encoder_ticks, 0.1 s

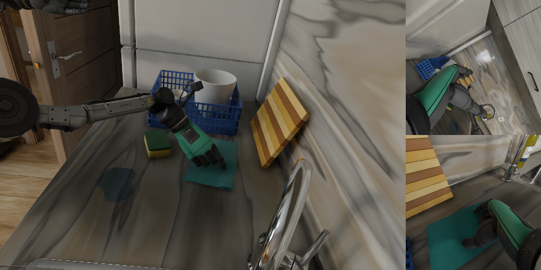R joints 55 15 -31 35 -14 -68 130, 688 -399 15, 57 -9 -82, -19 -98 -2, 51, tips 15 2 124, 15 92 126, 6 44 74, -10 41 66, -21 39 60. L joints 27 34 -15 110 -83 38 -123, 509 67 368, -6 -98 17, -99 8 8, 96, tips 15 12 123, 21 -106 124, 4 -106 125, -13 -107 122, -28 -104 102. Torso joints 376. Camera 232 -758 462, 62 56 -55, 72 -69 11
2674,2220,1692,2442,1885,1274,3529,51,15,2,124,15,92,126,6,44,74,-10,41,66,-21,39,60,2358,2437,1878,3298,1104,2481,653,96,15,12,123,21,-106,124,4,-106,125,-13,-107,122,-28,-104,102,376

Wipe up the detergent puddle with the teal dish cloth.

2690,2205,1687,2392,1878,1298,3543,51,15,2,125,15,92,126,6,44,74,-10,41,65,-21,39,59,2362,2435,1875,3294,1103,2481,653,96,15,12,123,21,-106,124,4,-106,125,-13,-107,122,-28,-104,102,376
